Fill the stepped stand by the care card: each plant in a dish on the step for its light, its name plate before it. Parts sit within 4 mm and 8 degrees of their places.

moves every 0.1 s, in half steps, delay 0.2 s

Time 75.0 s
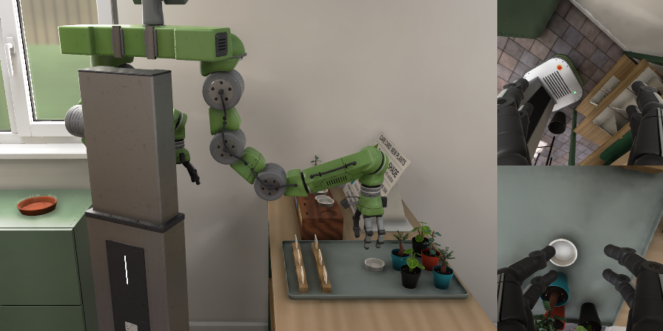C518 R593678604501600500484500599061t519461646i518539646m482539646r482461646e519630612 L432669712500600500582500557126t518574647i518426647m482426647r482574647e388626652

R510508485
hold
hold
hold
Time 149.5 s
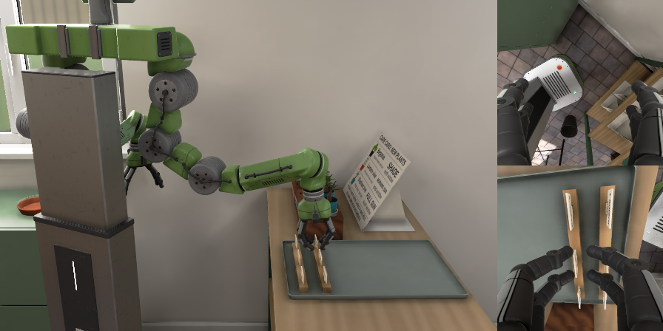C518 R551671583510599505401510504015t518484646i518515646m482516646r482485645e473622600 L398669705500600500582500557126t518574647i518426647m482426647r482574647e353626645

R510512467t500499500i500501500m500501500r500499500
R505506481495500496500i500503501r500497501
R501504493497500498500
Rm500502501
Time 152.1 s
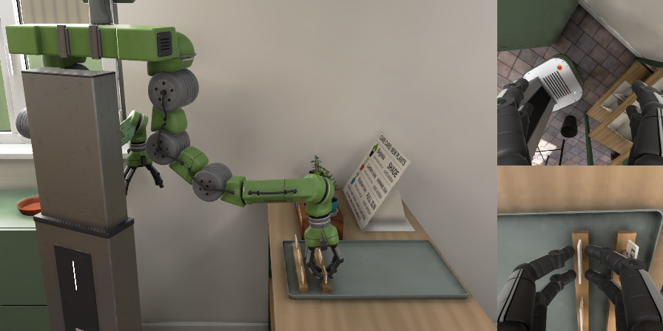C518 R554685572512599500401512501013t518485647i518514646m482514646r482486647e474625599 L398669705500600500582500557126t518574647i518426647m482426647r482574647e353626645

R500502500t500505500m500495500
R497502500t500505500i500496500m500496500r500505500
Rt500505500i500496500m500495500r500505500
Rt500505500i500496500m500495500r500505500
R498496499t501500500i500495500m500499500r500501500
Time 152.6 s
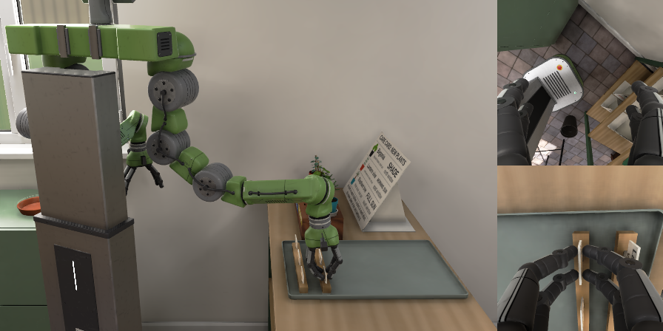C518 R554686572512599500401512501003t518491647i518510646m482510646r482491647e474626599 L398669705500600500582500557126t518574647i518426647m482426647r482574647e353626645

R497484500t500504498i500495498m500494497r500506497
R497468500t500510494i500486493m500485492r500515492
R498454503t500516491i500480488m500478488r500522487
R495446509t500516491i500479488m500478488r500523487
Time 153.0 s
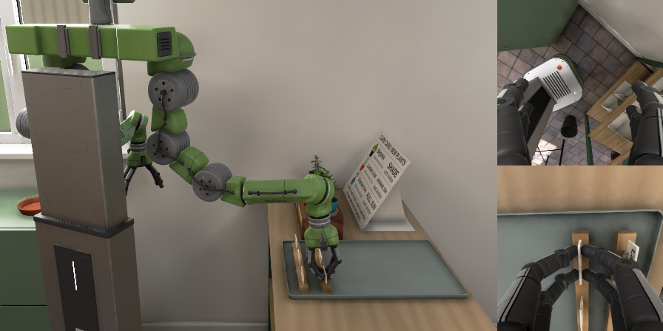C518 R554684572513599500401513501000t518492647i518508647m482508647r482493647e473625599 L398669705500600500582500557126t518574647i518426647m482426647r482574647e353626645

R486442530t500515492r500522488
R476440553
R471442576
R465446592
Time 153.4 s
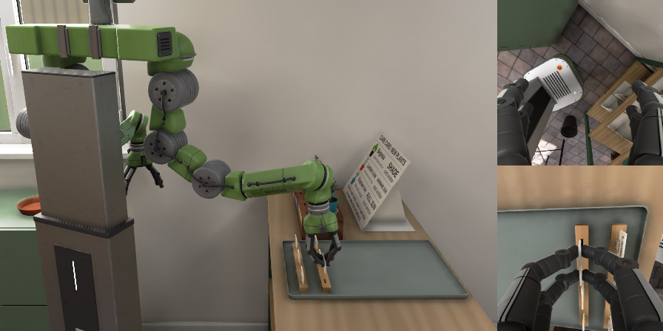C518 R552673576513599500401513501000t518494646i518507646m482507646r482494646e471622601 L398669705500600500582500557126t518574647i518426647m482426647r482574647e353626645

R465454602
R467460606
R470468609
R472472610
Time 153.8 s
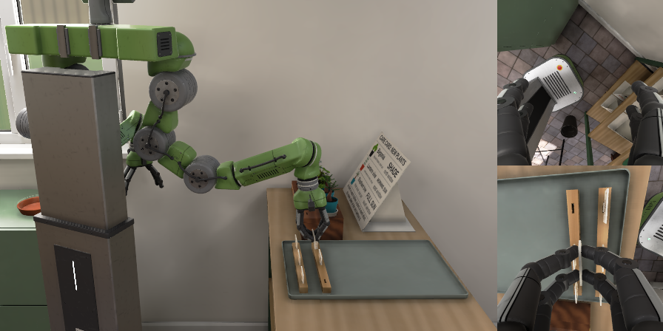C518 R547663593513599499401513501000t518494646i518507646m482507646r482494646e465621605 L398669705500600500582500557126t518574647i518426647m482426647r482574647e353626645

R475476613
R477480614
R480486616
R482488616
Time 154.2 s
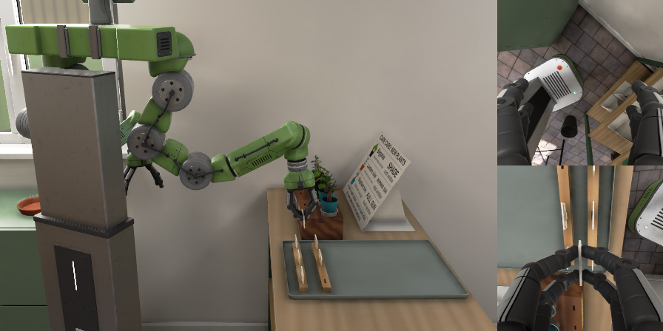C518 R541657618513599499401513501000t518494646i518507646m482507646r482494646e461620610 L398669705500600500582500557126t518574647i518426647m482426647r482574647e353626645

R485492616
R488494615
R491496615e529492538
R495498616e532490543
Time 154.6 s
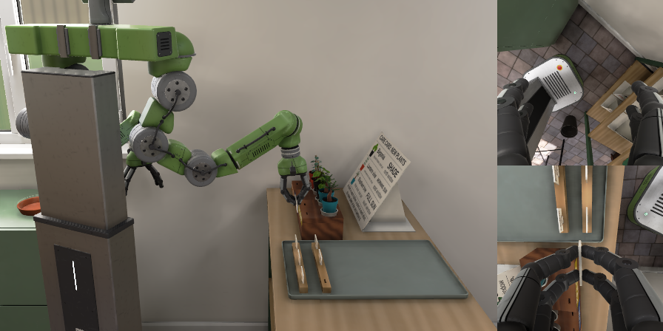C518 R538655642513599499401513501000t518494646i518507646m482507646r482494646e464619616 L398669705500600500582500557126t518574647i518426647m482426647r482574647e353626645

R497502617
R500504617
R505508616
R511510615
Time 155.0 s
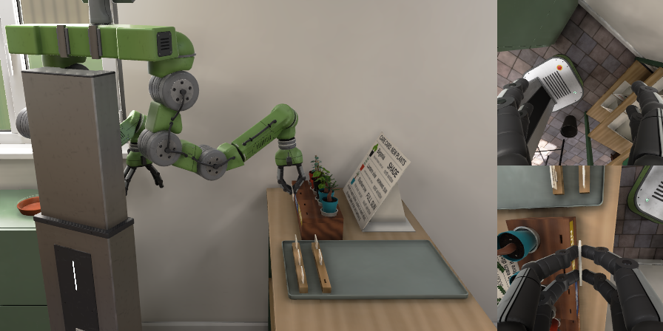C518 R537655666512599499401512501000t518494646i518507646m482507646r482494646e471617626 L398669705500600500582500557126t518574647i518426647m482426647r482574647e353626645

R512512614
R516514612
R523518610
R527520608
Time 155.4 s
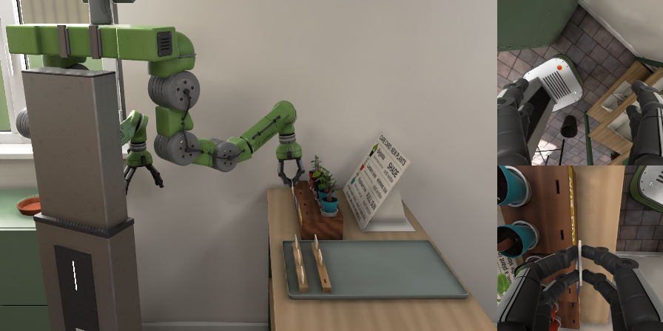C518 R539657687512599498401512501000t518494646i518507646m482507646r482494646e478616637 L398669705500600500582500557126t518574647i518426647m482426647r482574647e353626645

R529522596
R530522582
R527520562
R523516549
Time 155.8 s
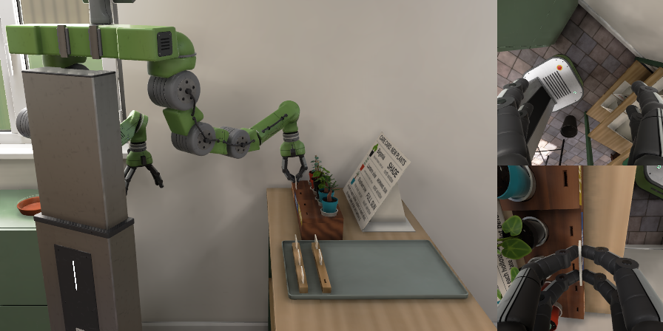C518 R545662709512599498401512501000t518494646i518507646m482507646r482494646e487609653 L398669705500600500582500557126t518574647i518426647m482426647r482574647e353626645

R515512530
R508508516
R503504505
R502500501503500500500
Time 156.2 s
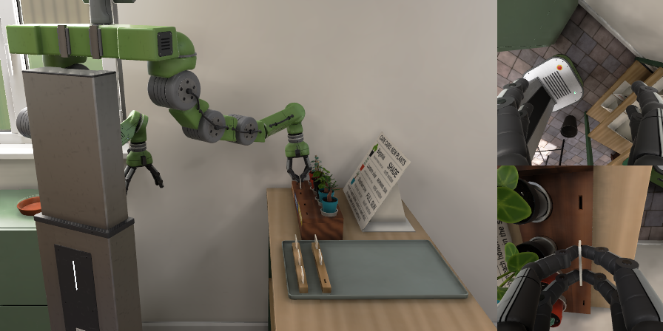C518 R550666720512599499401512501000t518494646i518507646m482507646r482494646e493601662 L398669705500600500582500557126t518574647i518426647m482426647r482574647e353626644

hold
Rt500514493r500521489
hold
hold
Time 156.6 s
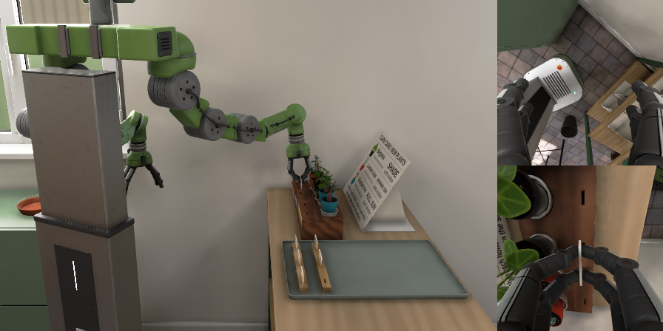C518 R551667721512599500401512501000t518494646i518507646m482507646r482494646e493601662 L398669705500600500582500557126t518574647i518426647m482426647r482574647e353626645

hold
R498498496
hold
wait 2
R494506498
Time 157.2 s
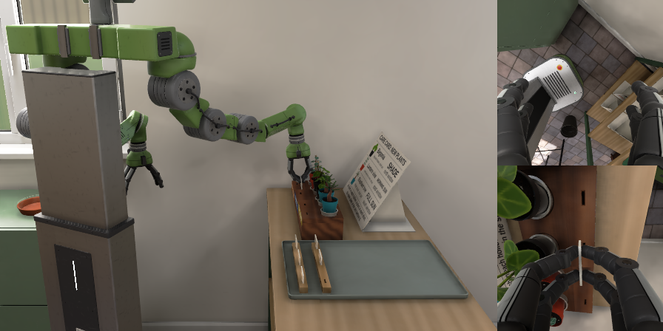C518 R551667720512599500401512501000t518494646i518507646m482507646r482494646e493601662 L398669705500600500582500557126t518574647i518426647m482426647r482574647e353626645

R490516497
R490522497
R496522499
R500522500
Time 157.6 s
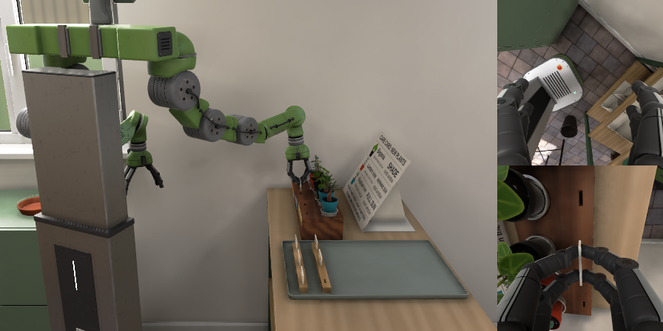C518 R550670720512599500401512501000t518494646i518507646m482507646r482494646e492603661 L398669705500600500582500557126t518574647i518426647m482426647r482574647e353626645

R501520498
R502514497i501479488
R502510497
hold
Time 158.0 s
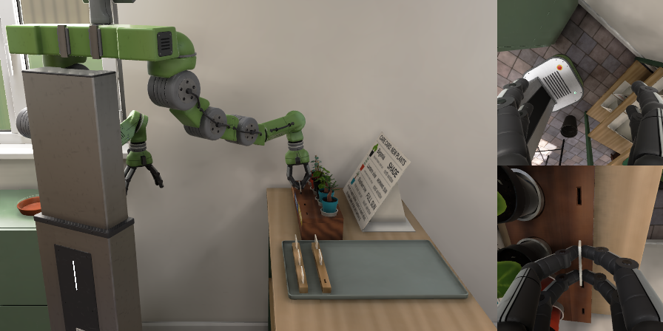C518 R550674720512599500401512501000t518494646i518507646m482507646r482494646e493603662 L398669705500600500582500557126t518574647i518426647m482426647r482574647e353626645

R500500497
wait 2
R497500498t500507497i500489495m500489495r500511495
Rt500501500i500499500m500499500r500501500
R497500498t500499500i500501500m500501500r500499500
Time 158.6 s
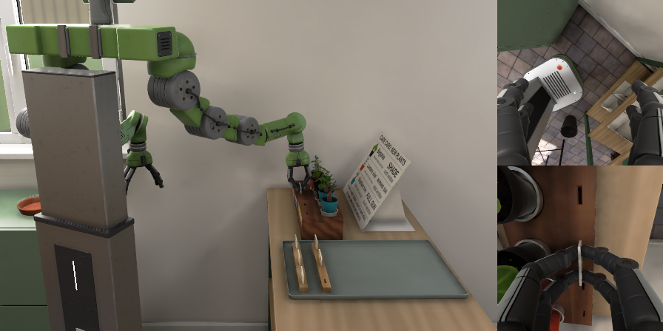C518 R551675720512599500401512501000t518494646i518507646m482507646r482494646e493602662 L398669705500600500582500557126t518574647i518426647m482426647r482574647e353626645

Rt500499500i500501500m500501500r500499500
Rt500498499i500501499m500502499r500498499
R497496498t500498499i500502499m500502499r500498499
R494482498t500497500i500503500m500504500r500497500
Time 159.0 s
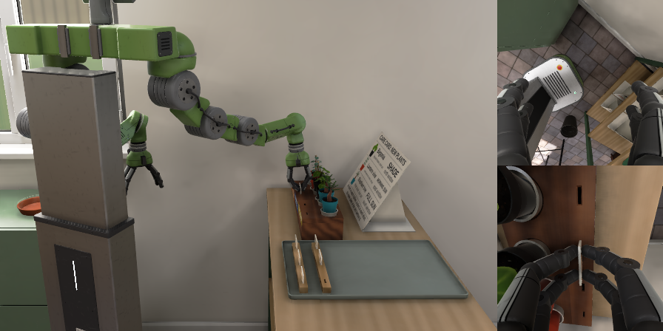C518 R551675720512599500401512501002t518491647i518509646m482509646r482492647e493603662 L398669705500600500582500557126t518574647i518426647m482426647r482574647e353626645

R491466495t500498500m500502500r500497500
R484456482t500498500
R476454463t500498500i500502500m500501500r500498500
R467460436m500501501
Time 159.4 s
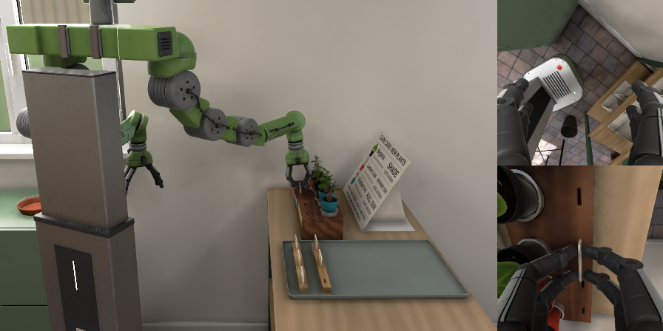C518 R550672720512599500401512501007t518489646i518511646m482512646r482489646e492603661 L398669705500600500582500557126t518574647i518426647m482426647r482574647e353626645

R464468413
R468482396i500501501m500501501
R477492387497500500500
R485504386
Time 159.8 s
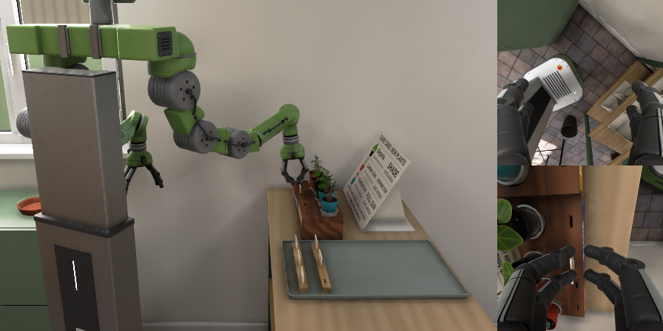C518 R544664709513599501401513501010t518487646i518513646m482513646r482487646e485612651 L398669705500600500582500557126t518574647i518426647m482426647r482574647e353626645

R491508386
R493512385r500499501
R495512387
R498514386
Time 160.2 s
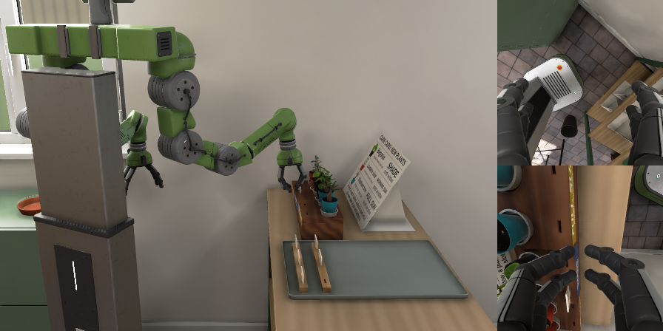C518 R540664683513599501401513501011t518487646i518514647m482513647r482487646e475622632 L398669705500600500582500557126t518574647i518426647m482426647r482574647e353626645

R499514385
R498516384e462506448 Le500502500
R499514385
R499514385
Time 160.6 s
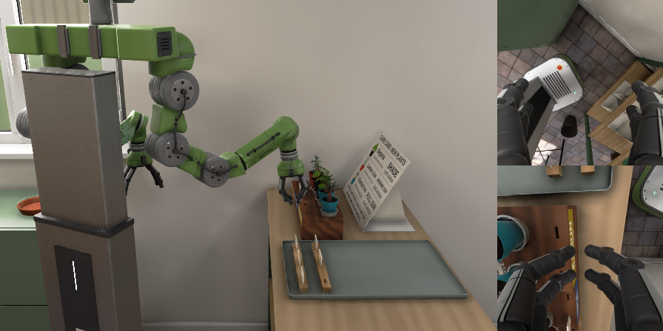C518 R540667660513599501401513501011t518487646i518514647m482513647r482486647e467625620 L398669705500600500582500557126t518574647i518426647m482426647r482574647e353626645

R498514386
R498512386
R498514386
R498514386
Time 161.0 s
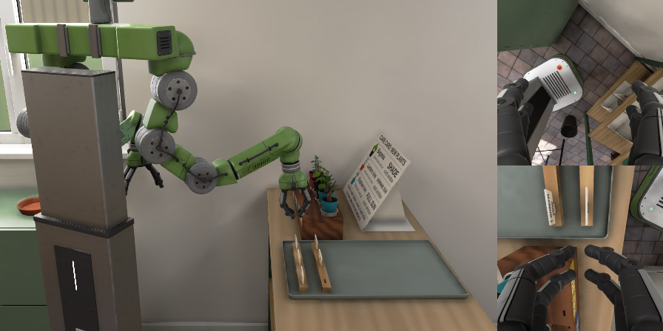C518 R539670637513599501401513501011t518487646i518514647m482513647r482486647e460626612 L398669705500600500582500557126t518574647i518426647m482426647r482574647e353626645

R498512389
R495512399
R497512414
R496510431
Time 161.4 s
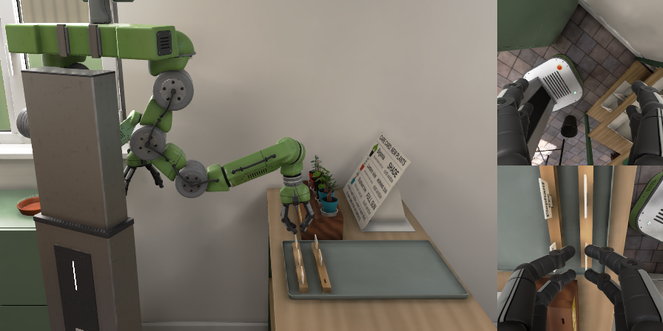C518 R539672614512599501401512501011t518487646i518514647m482513647r482486647e456627609 L398669705500600500582500557126t518574647i518426647m482426647r482574647e353626645

R498508445
R497508462
R497506478
hold
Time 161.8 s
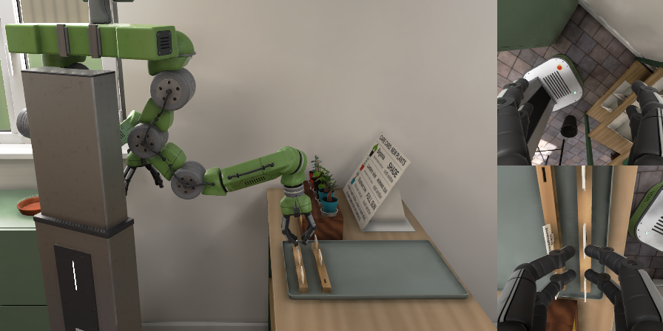C518 R538674600512599500401512501011t518487646i518514647m482513647r482486647e455627607 L398669705500600500582500557126t518574647i518426647m482426647r482574647e353626645

R500500497
hold
hold
R497512500t500499501i500501500m500501500r500499500
R496528502
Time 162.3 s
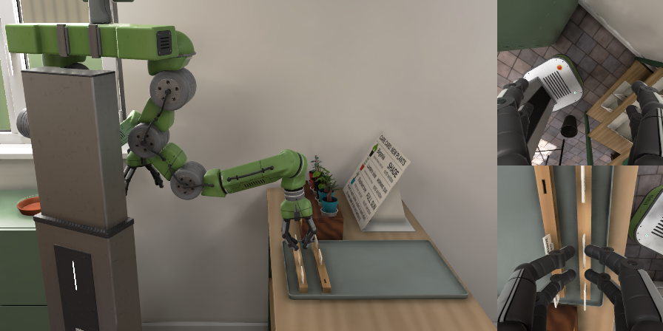C518 R538675598512599500401512501011t518487646i518514647m482513647r482486647e455627607 L398669705500600500582500557126t518574647i518426647m482426647r482574647e353626645

R496538502
R497540500
R498532499
R498518499
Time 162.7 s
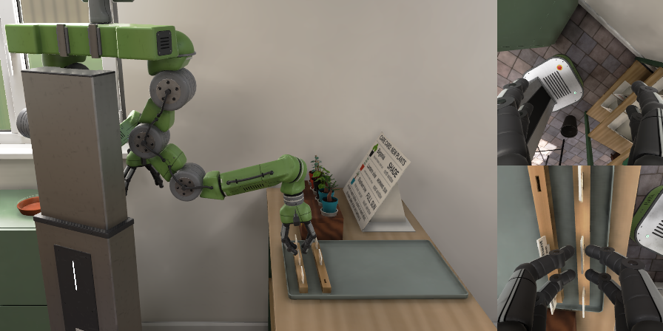C518 R538680599512599500401512501013t518486647i518514647m482514647r482485647e455629607 L398669705500600500582500557126t518574647i518426647m482426647r482574647e353626645

R498506499
hold
hold
R497502500t500504500i500496500m500497500r500504500
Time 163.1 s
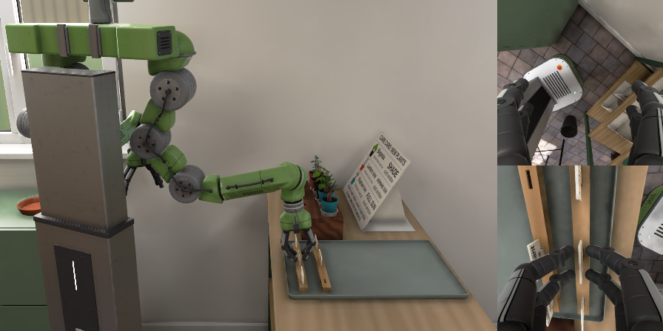C518 R538685598512599500401512501013t518486647i518515647m482514647r482485647e454630607 L398669705500600500582500557126t518574647i518426647m482426647r482574647e353626645

R497504500t500506500i500494500m500494500r500506500
Rt500506500
Rt500506500i500494500m500494500r500506500
Rt500505500i500494500m500494500r500506500
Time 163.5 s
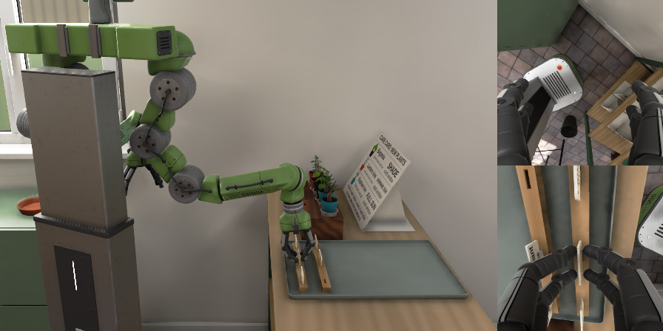C518 R538686599512599500401512501003t518491647i518510647m482510647r482490647e454630608 L398669705500600500582500557126t518574647i518426647m482426647r482574647e353626645

R498496499t500506497i500491496m500492496r500508496
R498486499t500511493i500483491m500484491r500516491
R500470500t500516490i500477486m500477486r500522486
R500456503m500479488r500521488
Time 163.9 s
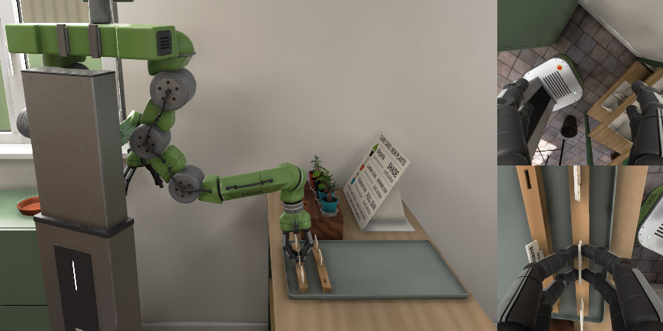C518 R538685599512599500401512501000t518493647i518507647m482507646r482493647e454630607 L398669705500600500582500557126t518574647i518426647m482426647r482574647e353626645

R500448510t500515492i500479488
R502442530
R505440555
R505444581
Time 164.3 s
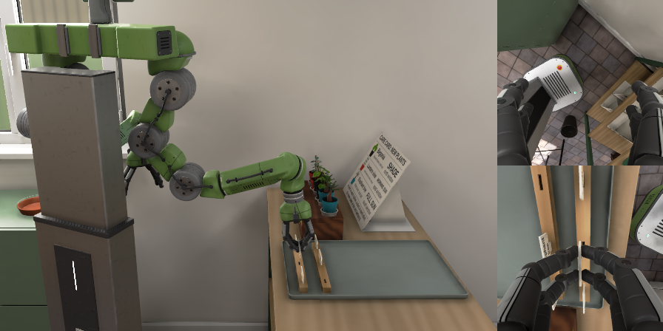C518 R538676600513599500401513501000t518494646i518507646m482507646r482494646e454628608 L398669705500600500582500557126t518574647i518426647m482426647r482574647e353626645

R502450598
R498458606
R499464608
R497470610
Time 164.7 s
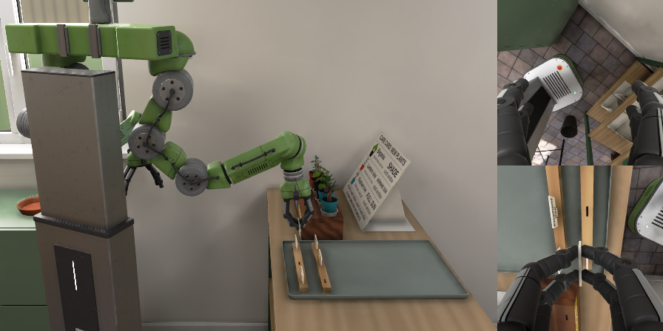C518 R539664620513599499401513501000t518494646i518507646m482507646r482494646e458624610 L398669705500600500582500557126t518574647i518426647m482426647r482574647e353626645

R496474612
R496478612
R498482613
R501490612
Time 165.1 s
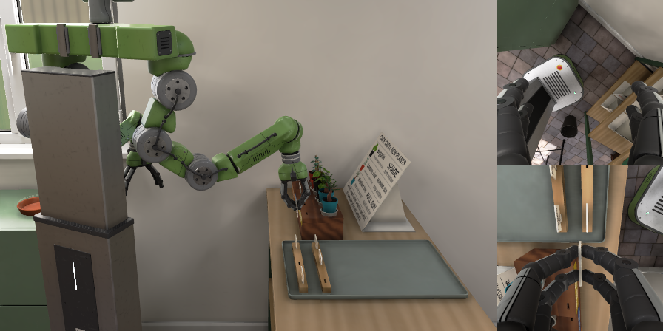C518 R539659640513599499401513501000t518494646i518507646m482507646r482494646e462623614 L398669705500600500582500557126t518574647i518426647m482426647r482574647e353626645

R503494612
R508500613503500500500
R513504612
R519512609
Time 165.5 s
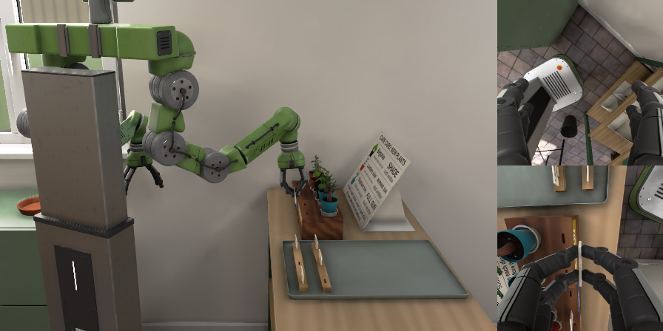C518 R540657664512599499401512501000t518494646i518507646m482507646r482494646e470621623 L398669705500600500582500557126t518574647i518426647m482426647r482574647e353626645

R524516605
R528520593
R531522578
R528524558
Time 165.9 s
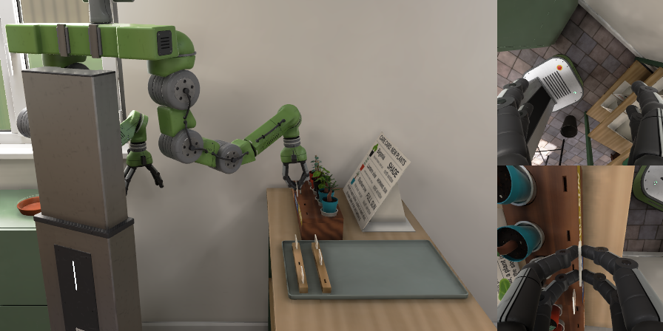C518 R545661689512599499401512501000t518494646i518507646m482507646r482494646e482617640 L398669705500600500582500557126t518574647i518426647m482426647r482574647e353626645

R523522541
R517516524
R511512511
hold
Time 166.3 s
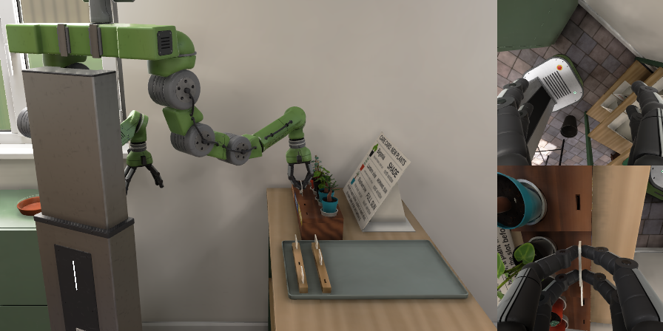C518 R550666699512599499401512501000t518494646i518507646m482507646r482494646e487614647 L398669705500600500582500557126t518574647i518426647m482426647r482574647e353626645

hold
R500500497
hold
R498500499
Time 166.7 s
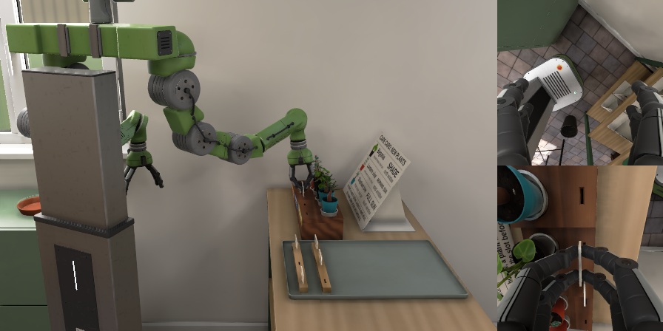C518 R551667700512599500401512501000t518494646i518507646m482507646r482494646e488614647 L398669705500600500582500557126t518574647i518426647m482426647r482574647e353626645

R494508498
R491516495i500478488r500519490
R491522495
R494522498
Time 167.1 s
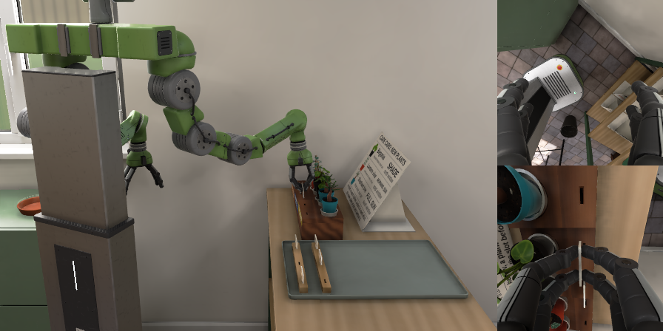C518 R550668699512599500401512501000t518494646i518507646m482507646r482494646e487614647 L398669705500600500582500557126t518574647i518426647m482426647r482574647e353626645

R498522499
R501520498
R504516498
R501512498
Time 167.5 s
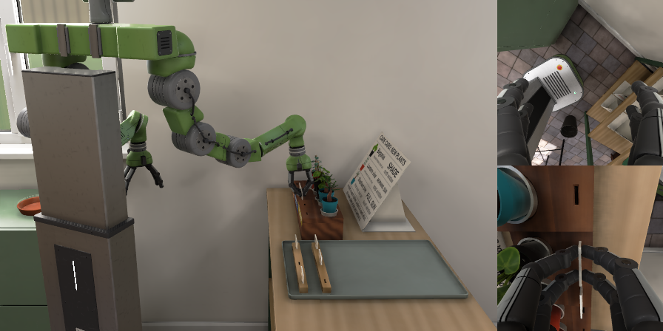C518 R550673699512599500401512501000t518494646i518507646m482507646r482493646e486616646 L398669705500600500582500557126t518574647i518426647m482426647r482574647e353626645

hold
hold
hold
R498500499t500508496i500488494m500489495r500510495
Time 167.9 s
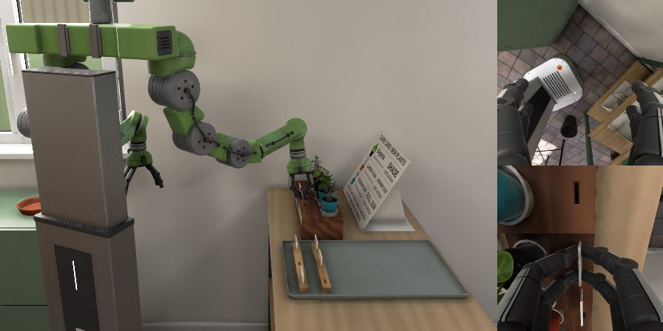C518 R550675699512599500401512501000t518494646i518507646m482507646r482493646e487617646 L398669705500600500582500557126t518574647i518426647m482426647r482574647e353626645

R497500498t500501500i500499500m500499500r500501500
R497500498t500499500i500501500m500501500r500499500
Rt500499500i500501500m500502500r500499500
Rt500498499i500502499r500498499
R498496499t500498500i500502500m500502500r500498500
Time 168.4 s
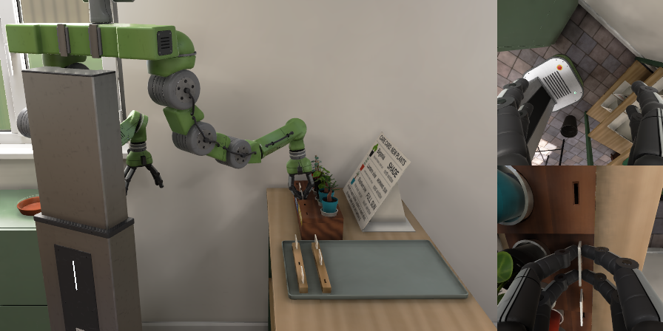C518 R550675699513599500401513501001t518492647i518509647m482508646r482492647e486617646 L398669705500600500582500557126t518574647i518426647m482426647r482574647e353626645

R496482499t500496500i500504500m500503500r500496500
R491466495t500497500r500497500
R483460479501500498500m500503500
R474462459t500499500r500499500
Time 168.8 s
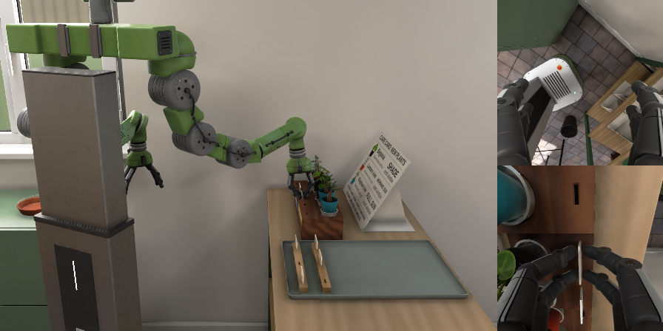C518 R550672699513599500401513501008t518488646i518512646m482511646r482488646e486617646 L398669705500600500582500557126t518574647i518426647m482426647r482574647e353626645

R466470430501500498500i500501500
R466478407501500498500
R473490392501500498500
R482500387
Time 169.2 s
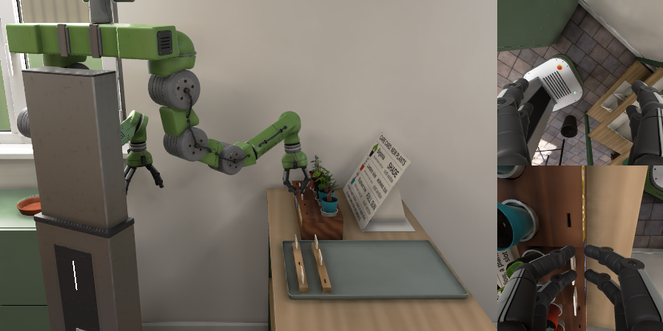C518 R545667689514599501401514501010t518487646i518513647m482513646r482488646e481620639 L398669705500600500582500557126t518574647i518426647m482426647r482574647e353626645

R492508384
R502512384
R509514385
R513514383497500500500
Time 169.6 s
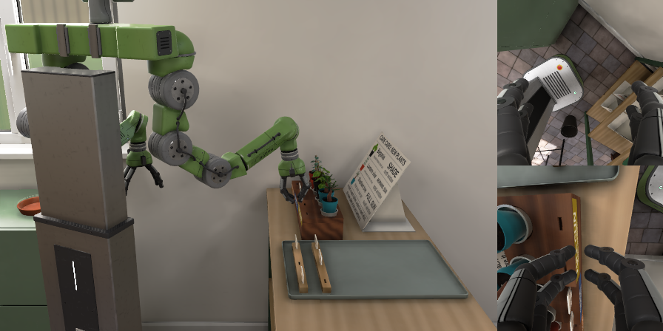C518 R542667663515599503401515501010t518487646i518513647m482513646r482487646e470626622 L398669705500600500582500557126t518574647i518426647m482426647r482574647e353626645

R516514383
R518514384
R521512386496502499500
R523512386
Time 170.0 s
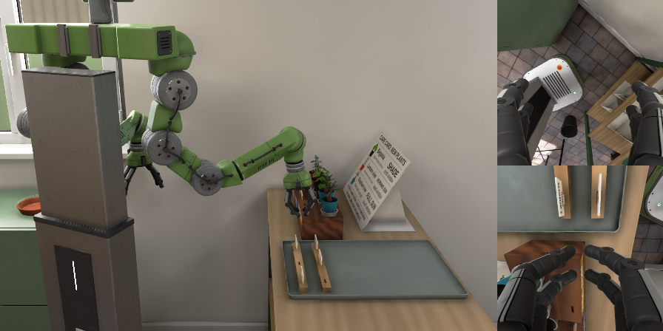C518 R544670643515599502401515501010t518487646i518513647m482513646r482488646e466628616 L398669705500600500582500557126t518574647i518426647m482426647r482574647e353626645

R525512387
R524512389497500500500
R522508400499500502500
R519506411498500503500
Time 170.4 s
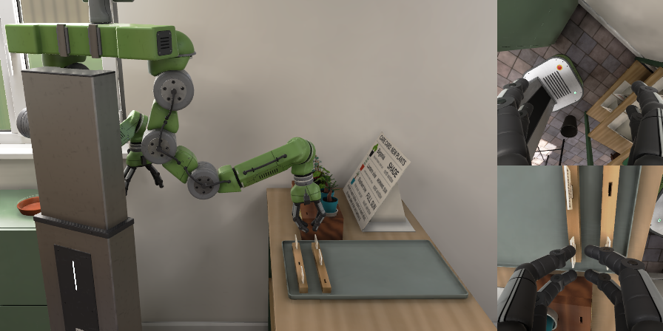C518 R549672619515599501401515502010t518487646i518513647m482513646r482488646e465629611 L398669705500600500582500557126t518574647i518426647m482426647r482574647e353626645

R516506428
R513506444499500502500
R508506463499500502500
R503504477
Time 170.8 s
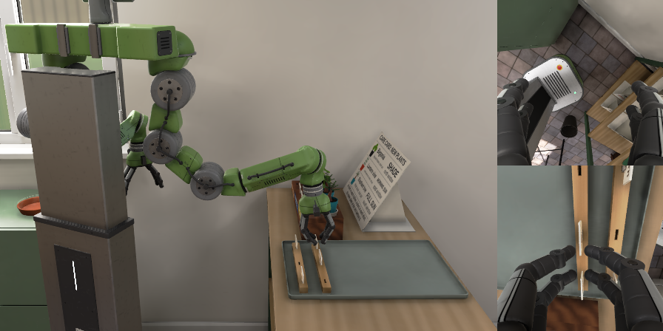C518 R554675601513599501401513501010t518487646i518513647m482513646r482488646e470628607 L398669705500600500582500557126t518574647i518426647m482426647r482574647e353626645

hold
hold
hold
hold
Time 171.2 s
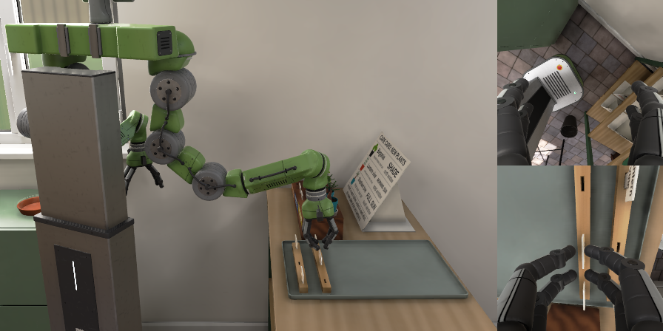C518 R554675598512599500401512501010t518487646i518513647m482513646r482488646e471627606 L398669705500600500582500557126t518574647i518426647m482426647r482574647e353626645

hold
R499498502
hold
hold
hold
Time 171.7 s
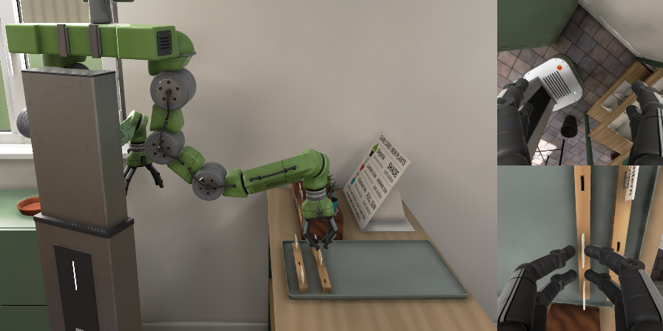C518 R554675599512599500401512501010t518487646i518513647m482513646r482488646e471627606 L398669705500600500582500557126t518574647i518426647m482426647r482574647e353626645

R498514499t500498500i500501500m500501500r500498500
R497528498
R496540499t500499500
R497540500
R497532500
